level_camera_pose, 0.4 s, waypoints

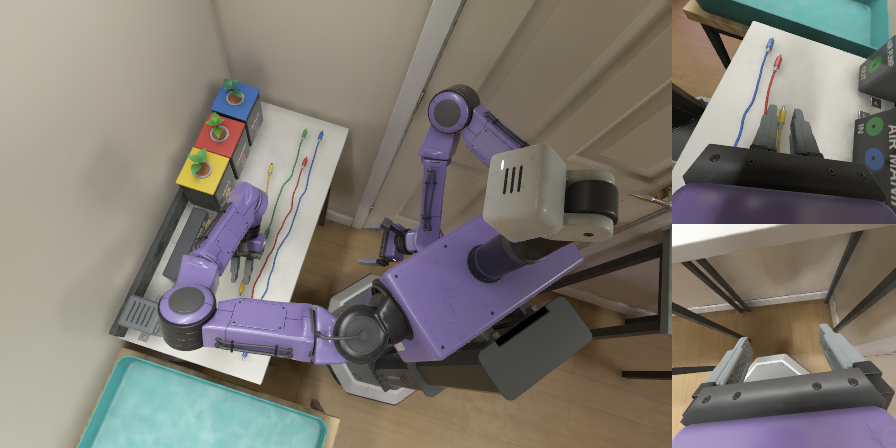R 184 1148 340, -66 74 14, 22 0 98, 94. L -154 1057 220, -11 69 -71, -99 0 16, 22. Base. Camera 1967, 8 94 33, 100 -8 0
R546787335434574514522500598094 L462764305489569429401500516022 B500500500

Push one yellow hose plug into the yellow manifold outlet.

L461773303488569429401500516020
